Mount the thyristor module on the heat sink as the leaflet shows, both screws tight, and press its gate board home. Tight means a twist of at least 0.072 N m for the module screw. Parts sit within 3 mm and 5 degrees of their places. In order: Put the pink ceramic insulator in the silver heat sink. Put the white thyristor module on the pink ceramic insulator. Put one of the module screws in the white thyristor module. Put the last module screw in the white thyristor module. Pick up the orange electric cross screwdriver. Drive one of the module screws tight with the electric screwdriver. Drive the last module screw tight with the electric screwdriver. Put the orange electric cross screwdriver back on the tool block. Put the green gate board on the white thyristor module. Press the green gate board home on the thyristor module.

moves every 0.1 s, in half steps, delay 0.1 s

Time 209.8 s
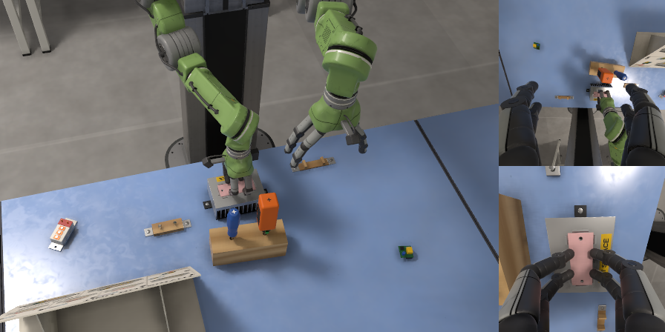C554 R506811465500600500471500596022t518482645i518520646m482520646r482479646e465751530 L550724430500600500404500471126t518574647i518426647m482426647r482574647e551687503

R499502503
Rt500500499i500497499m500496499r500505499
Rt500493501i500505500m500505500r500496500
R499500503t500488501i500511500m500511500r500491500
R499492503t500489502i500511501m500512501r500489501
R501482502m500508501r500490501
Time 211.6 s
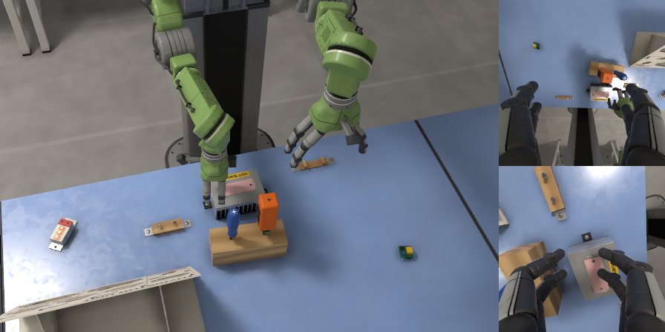C554 R487802453501600500508499600049t518467647i518533647m482533647r482467646e463748526 L550724430500600500404500471126t518574647i518426647m482426647r482574647e551687503

R402494466499554503500
R400498471499556503500
R399500475499558503500
R399504480501558502500
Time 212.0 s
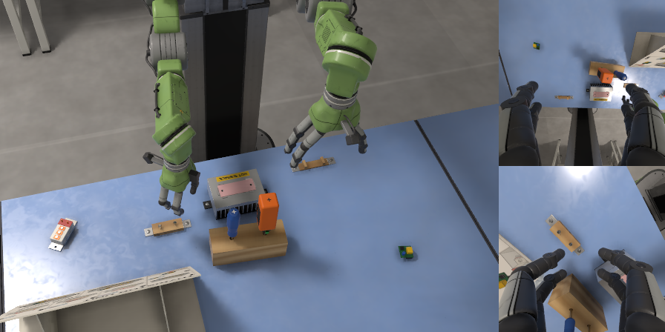C554 R468801446500600500544500590049t518467647i518533647m482533647r482467646e460748523 L550724430500600500404500471126t518574647i518426647m482426647r482574647e551687503

R398506482500558500500
R396508483498560501500
R398510484499560503500
R398512484499558503500
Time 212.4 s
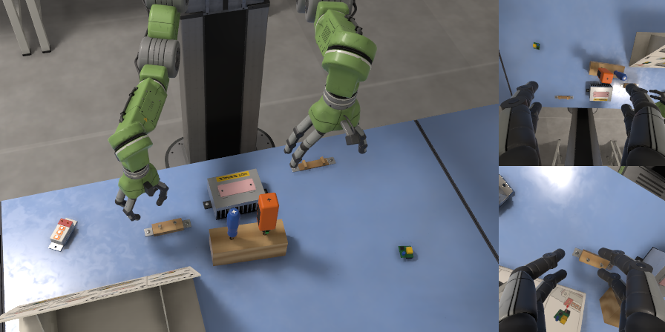C554 R445803442501600500579499562049t518467647i518533647m482533647r482467646e454748519 L550724430500600500404500471126t518574647i518426647m482426647r482574647e551687503

R398512484499558503500
R398512484501556502500
R400514483501554502500
R404514482499552503500
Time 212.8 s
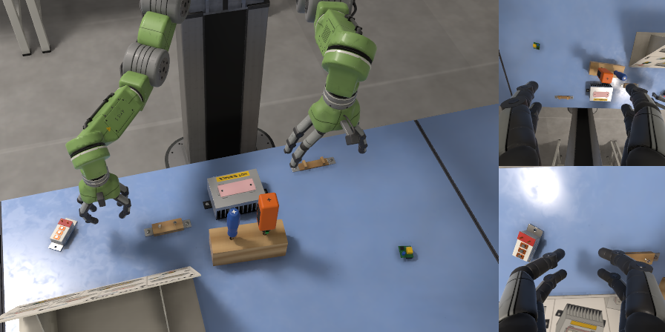C554 R422807438501600501597499523049t518467647i518533647m482533647r482467646e447749512 L550724430500600500404500471126t518574647i518426647m482426647r482574647e551687503

R413512483499548503500
R422510484499540503500
R432508484499534503500
R444506486498528501500
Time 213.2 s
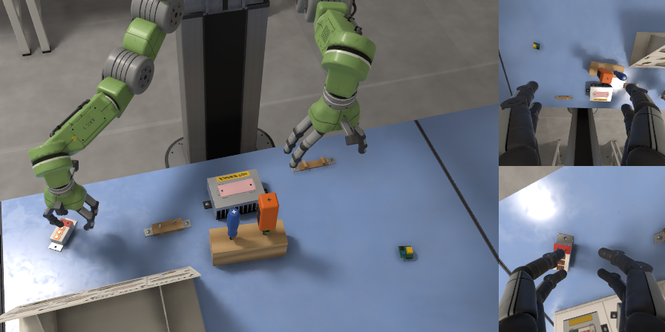C554 R403810433501600501599499488049t518467647i518533647m482533647r482467646e438746504 L550724430500600500404500471126t518574647i518426647m482426647r482574647e551687503

R457504492498520501500
R468502495499514503500
R484500497
R498498501498502501500
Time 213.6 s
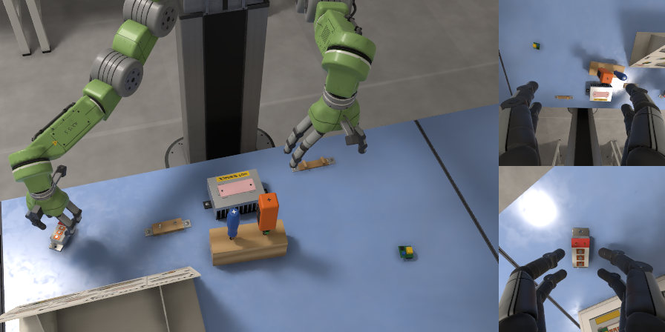C554 R394811431500600501597500474049t518467647i518533647m482533647r482467646e432743499 L550724430500600500404500471126t518574647i518426647m482426647r482574647e551687503

R503498503
hold
hold
hold
R502518506500502500500
